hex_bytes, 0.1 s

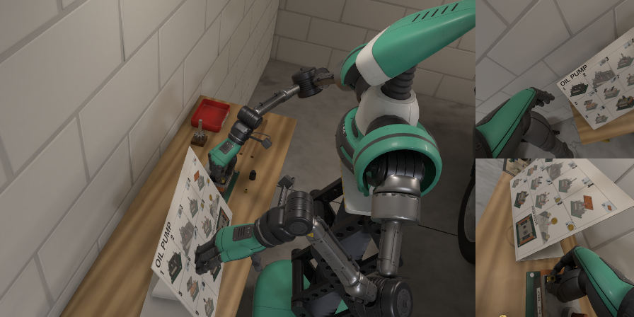R 62 1046 1058, 0 100 0, -75 0 -67, 3, tips 15 33 124, 16 59 124, 6 44 70, -10 41 62, -22 39 57. L 69 790 554, 0 100 0, 100 0 -9, 96, tips 15 12 123, 21 -106 124, 4 -106 125, -13 -107 122, -28 -104 102. Base. Camera 1132, 7 67 74, 99 -11 0

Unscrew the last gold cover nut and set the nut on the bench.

8018088068077FE58FFFF8068117FB800800800800800800800800800800800800800800800800800800000800800800800800800800800800800800800800800800800800800
